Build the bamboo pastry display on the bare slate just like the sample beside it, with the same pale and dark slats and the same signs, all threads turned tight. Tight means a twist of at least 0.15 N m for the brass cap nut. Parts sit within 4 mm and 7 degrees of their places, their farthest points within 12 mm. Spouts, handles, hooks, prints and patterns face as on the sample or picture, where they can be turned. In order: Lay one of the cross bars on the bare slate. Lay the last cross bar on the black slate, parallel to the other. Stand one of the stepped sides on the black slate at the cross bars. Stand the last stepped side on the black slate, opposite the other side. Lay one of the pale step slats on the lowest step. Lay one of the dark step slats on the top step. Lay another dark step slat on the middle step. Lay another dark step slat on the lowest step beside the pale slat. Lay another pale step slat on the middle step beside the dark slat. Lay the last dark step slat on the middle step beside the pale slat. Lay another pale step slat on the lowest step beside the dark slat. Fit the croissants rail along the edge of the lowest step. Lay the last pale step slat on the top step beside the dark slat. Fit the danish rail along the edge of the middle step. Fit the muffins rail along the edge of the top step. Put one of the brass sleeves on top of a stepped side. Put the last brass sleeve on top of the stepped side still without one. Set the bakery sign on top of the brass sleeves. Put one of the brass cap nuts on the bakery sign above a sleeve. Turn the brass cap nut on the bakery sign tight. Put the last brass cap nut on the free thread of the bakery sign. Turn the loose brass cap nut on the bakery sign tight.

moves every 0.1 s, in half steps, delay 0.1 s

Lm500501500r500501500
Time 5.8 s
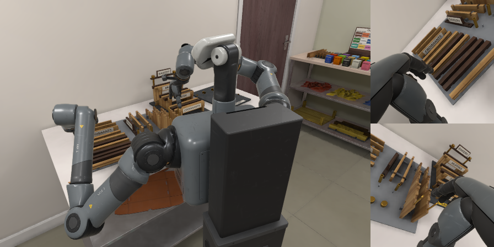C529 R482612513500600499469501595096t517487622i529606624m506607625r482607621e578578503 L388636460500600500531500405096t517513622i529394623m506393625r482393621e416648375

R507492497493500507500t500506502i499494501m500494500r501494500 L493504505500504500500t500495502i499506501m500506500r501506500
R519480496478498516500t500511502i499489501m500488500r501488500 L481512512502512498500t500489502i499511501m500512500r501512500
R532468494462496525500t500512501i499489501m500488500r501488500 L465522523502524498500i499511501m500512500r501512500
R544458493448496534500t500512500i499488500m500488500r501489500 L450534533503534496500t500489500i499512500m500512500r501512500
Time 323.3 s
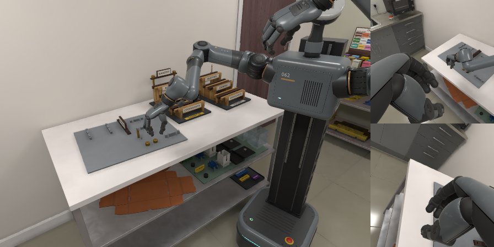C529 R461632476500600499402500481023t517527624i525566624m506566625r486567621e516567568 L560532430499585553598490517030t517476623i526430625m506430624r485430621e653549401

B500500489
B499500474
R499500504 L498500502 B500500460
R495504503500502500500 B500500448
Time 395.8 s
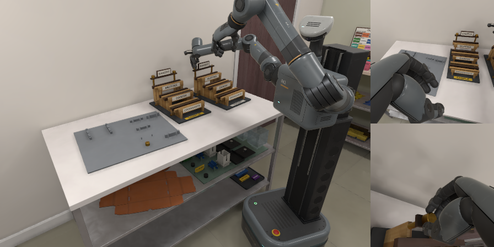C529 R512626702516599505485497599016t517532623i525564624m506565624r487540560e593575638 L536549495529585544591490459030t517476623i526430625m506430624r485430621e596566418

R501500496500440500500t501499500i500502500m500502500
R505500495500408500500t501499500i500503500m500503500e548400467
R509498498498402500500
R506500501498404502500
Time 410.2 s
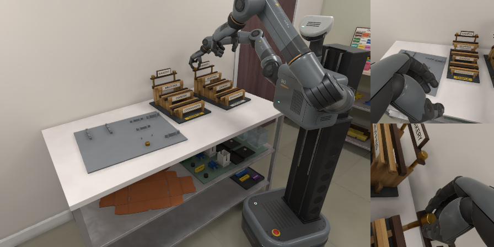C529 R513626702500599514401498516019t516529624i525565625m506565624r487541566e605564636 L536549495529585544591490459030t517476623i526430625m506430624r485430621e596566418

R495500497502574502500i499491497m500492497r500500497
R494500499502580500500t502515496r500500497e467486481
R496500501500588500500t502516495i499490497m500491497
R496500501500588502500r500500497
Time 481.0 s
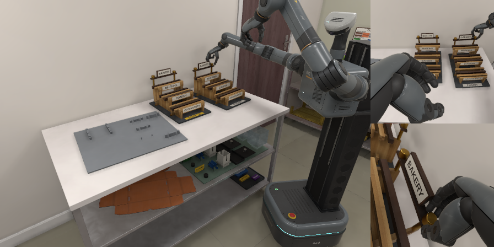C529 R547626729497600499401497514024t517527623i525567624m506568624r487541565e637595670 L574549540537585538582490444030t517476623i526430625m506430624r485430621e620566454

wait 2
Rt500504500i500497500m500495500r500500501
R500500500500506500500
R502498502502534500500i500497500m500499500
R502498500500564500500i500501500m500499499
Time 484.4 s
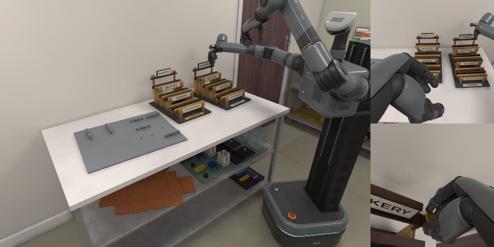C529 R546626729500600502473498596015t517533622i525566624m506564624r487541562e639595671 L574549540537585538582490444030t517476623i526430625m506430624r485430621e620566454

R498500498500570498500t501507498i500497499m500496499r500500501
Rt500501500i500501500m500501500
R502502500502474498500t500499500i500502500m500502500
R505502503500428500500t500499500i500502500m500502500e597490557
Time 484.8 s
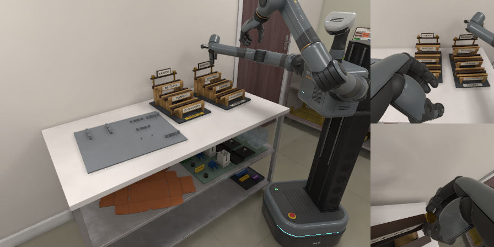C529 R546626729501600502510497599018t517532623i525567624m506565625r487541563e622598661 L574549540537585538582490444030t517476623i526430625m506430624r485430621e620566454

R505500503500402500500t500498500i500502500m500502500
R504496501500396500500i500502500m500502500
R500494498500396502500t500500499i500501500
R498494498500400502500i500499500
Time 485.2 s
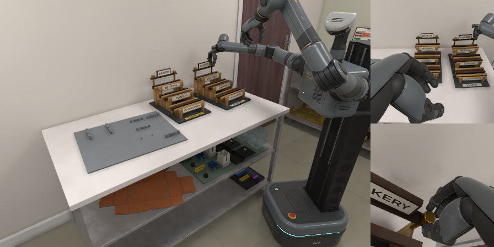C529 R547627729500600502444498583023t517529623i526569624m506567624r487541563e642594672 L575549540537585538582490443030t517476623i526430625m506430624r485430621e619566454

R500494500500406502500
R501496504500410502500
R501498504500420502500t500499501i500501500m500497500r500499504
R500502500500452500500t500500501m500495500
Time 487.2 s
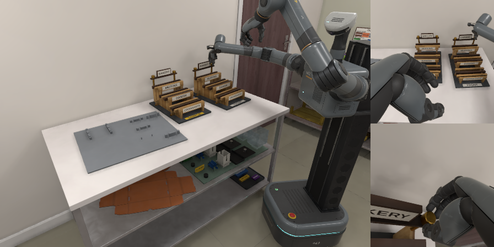C529 R547627729500600502467498595020t516530622i525568624m506565624r487540562e635597669 L575549540537585538582490443030t517476623i526430625m506430624r485430621e619566454

R500494498500400502500i500499500
R500494500498404502500i500499500
R502496502500408502500
R501496504500412502500
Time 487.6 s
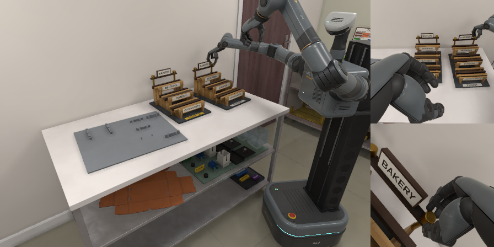C529 R547626729498600501413498549021t517530622i526569624m506566624r487540562e646592673 L575549540537585538582490443030t517476623i526430625m506430624r485430621e619566454

R500500500500436500500i500499500
R497504493500468500500t500497501i500501500m500501500r500500505
Rt500498501i500501500
Rt501512497i500494499m500494498r500500502
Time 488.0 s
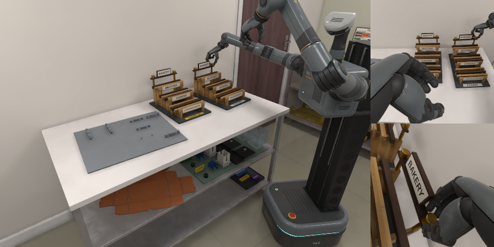C529 R546626729497600499401497512022t517529623i526569624m506566624r487540565e637595670 L574549540537585538582490444030t517476623i526430625m506430624r485430621e620566454

Rt503524492i499488497m500489496r500500497
Rt504529488i499485496m500485494r500500497
R500498500t502521492i499491498m500488496r500500497
Rt502522491i499491497m500487495r500500497
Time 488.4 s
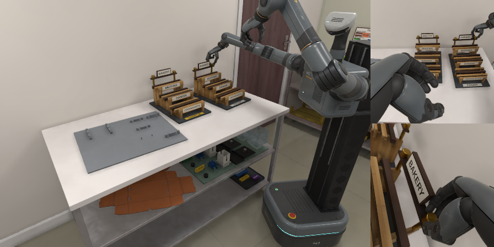C529 R547626729497600499401497512015t517533622i525565624m506565623r487540564e636595669 L574549540537585538582490444030t517476623i526430625m506430624r485430621e620566454

Rt502522492
Rr500500497
Rm500487495r500500497
L500500500
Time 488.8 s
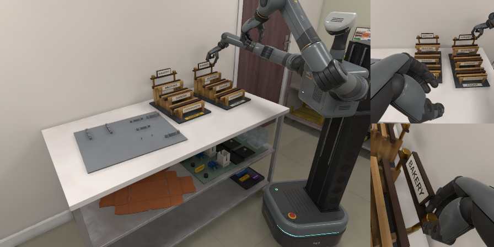C529 R547626729497600499401497512015t517533622i525565623m506565624r487540560e636595669 L574549540537585538582490444030t517476623i526430625m506430624r485430621e620566454

hold
R502498500500514500500r500501499
R502498500500532500500e540506516
R502498500500542500500
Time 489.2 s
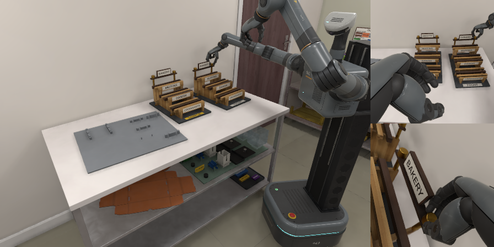C529 R547626729497600500402498519015t517533622i525565623m506565624r487541558e638595670 L574549540537585538582490444030t517476623i526430625m506430624r485430621e619566454

R500498500500544500500r500501499
R498498500500542500500
R498500500500542500500
R500498500500542500500
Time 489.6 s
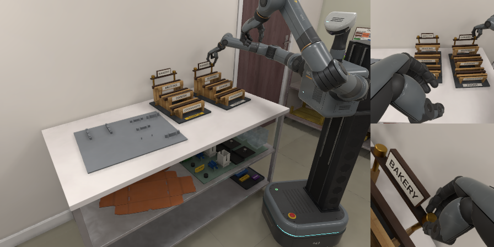C529 R547626729498600501413498549015t517533622i525565623m506565624r487542557e645595673 L574549540537585538582490444030t517476623i526430625m506430624r485430621e619566454

R500500500500542500500
R500500500500542500500
R500500500500542500500
R500500500500540500500
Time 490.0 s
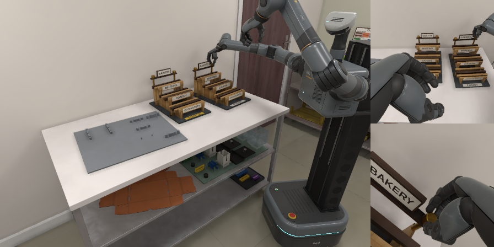C529 R547626729499600502433498574015t516533622i525565623m506565624r487542557e646594673 L574549540537585538582490444030t517476623i526430625m506430624r485430621e620566454

R500500500500540500500
R500500500500542500500
R500500500500542500500
R500500500500542500500
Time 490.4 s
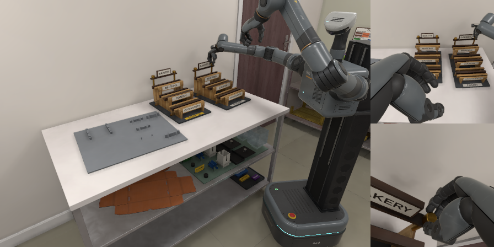C529 R546626729500600502458498591015t516533622i525565623m506565624r487542557e641597671 L574549540537585538582490444030t517476623i526430625m506430624r485430621e620566454

R500500500500542500500t504523491m500486494r500501499
R502500500500542500500t504527489i499489497m500484493
R502500500500540500500t505530486i499487496m500482492
R502500500500540500500t506532484i499486495m500481491
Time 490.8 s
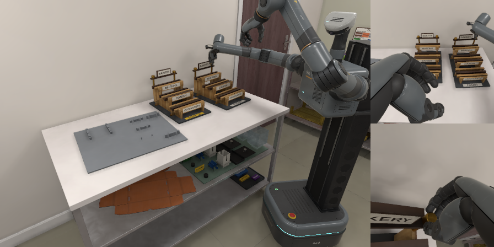C529 R546626729500600502488498599015t516533622i525565623m506565624r486543556e632599668 L574549540537585538582490444030t517476623i526430625m506430624r485430621e620566454

R502500500500542498500
R502500500500530498500
Ri499486496
hold
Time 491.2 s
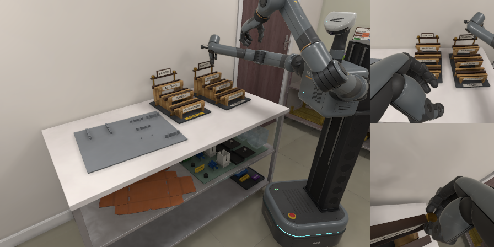C529 R545626729502600503512497599014t515534622i525564623m506565624r486543556e622599661 L574549540537585538582490444030t517476623i526430625m506430624r485430621e620566454

hold
R502498500
hold
hold
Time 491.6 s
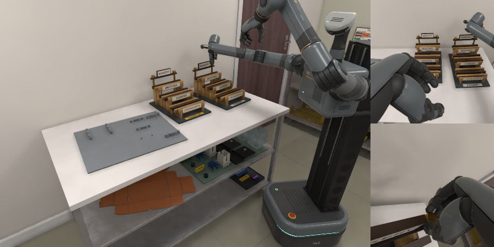C529 R546626729502600503512497599014t515534622i525564624m506565624r486543556e621599661 L574549540537585538582490444030t517476623i526430625m506430624r485430621e620566454

hold
hold
R502498500
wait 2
Rt508532485
Rt505520492i499492497m500488495
Rt501504499i500499499m500498499
Rt500499500i500501500m500501500
Rt500499500i500502500m500501500
Rt500499500m500502500
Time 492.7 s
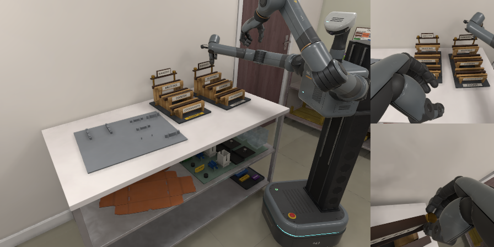C529 R546625729502600503512497599018t515532623i525565624m506566624r486543556e621599661 L574549540537585538582490443030t517476623i526430625m506430624r485430621e619566454

Rt500499499i500502500m500502500
Rt500498499i500503500m500503500
Rt500498499m500501500
Ri500501500m500499500
Rt501496501i500499500m500499500r500499504
Rr500497506
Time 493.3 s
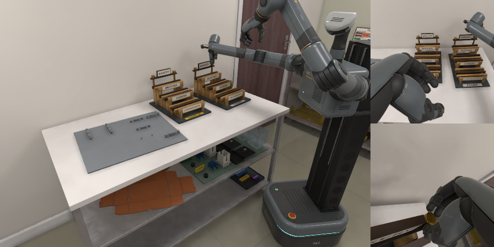C529 R546625729502600503512497599024t515528622i526569624m506568624r486543556e621599661 L574549540537585538582490443030t517476623i526430625m506430624r485430621e619566454

Rt501497502i500500501r500498507
Rt501498501m500501500r500499506
R500502500500486500500i500502500m500500501r500500505
R504502503500450502500t501500500i500499500
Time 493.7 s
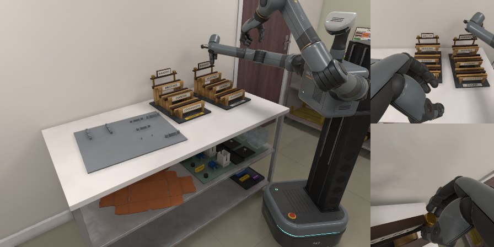C529 R546625729502600503511497599028t516525623i526569625m506569624r487540564e621599661 L574549540537585538582490443030t517476623i526430625m506430624r485430621e619566454

R507500504500418502500i500499500
R508496500500402500500i500499500
R503496496500398500500m500500499e585470532
R499496496500396502500
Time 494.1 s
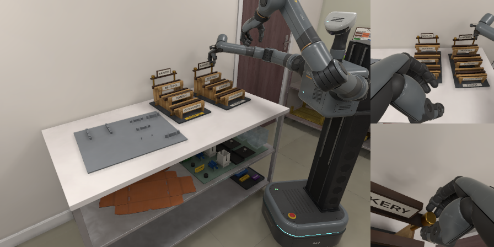C529 R547627729500600502453498588027t517525623i525568624m506568625r487540566e639599670 L575549540537585538582490443030t517476623i526430625m506430624r485430621e619566454

R498496498500400502500
R499496504500408502500
R501498506500414500500
R500500502500434500500
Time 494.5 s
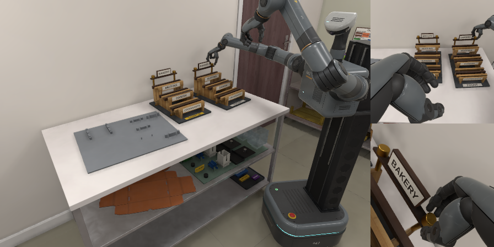C529 R547626729498600500407498536027t517525623i525568624m506568624r487540566e644596672 L574549540537585538582490444030t517476623i526430625m506430624r485430621e619566454

R499502496500464500500e455506483 Le500500500
R499502496500488500500t500505500i500496500m500496500
R502500498500498500500
Ri500496500m500496500
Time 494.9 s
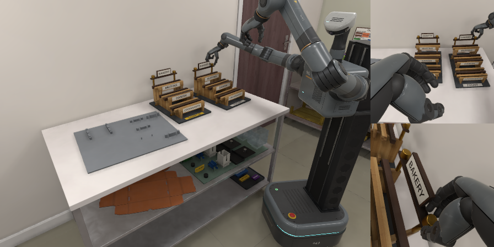C529 R546626728497600499401497512024t517527623i525567625m506567624r487540566e635597669 L574549540537585538582490444030t517476623i526430625m506430624r485430621e619566454

Rt500504500i500495500m500496500
Rt500499500i500495500m500501500
Ri500495500m500501500
Rt500506499i500497499m500496499
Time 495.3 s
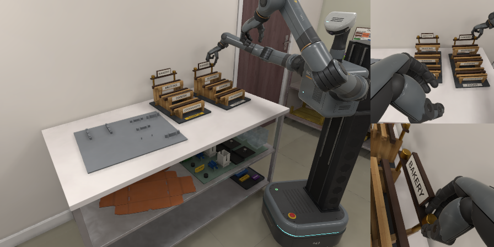C529 R546626729497600499401497512019t517529624i525564625m506565625r487540566e635597669 L574549540537585538582490444030t517476623i526430625m506430624r485430621e619566454

Rt502522493i499490496m500489496r500500498
Rt504535485i499483493m500483492r500500497
Rt505537482i498481492m500482491
Rt504536483r500500497
Rr500500497
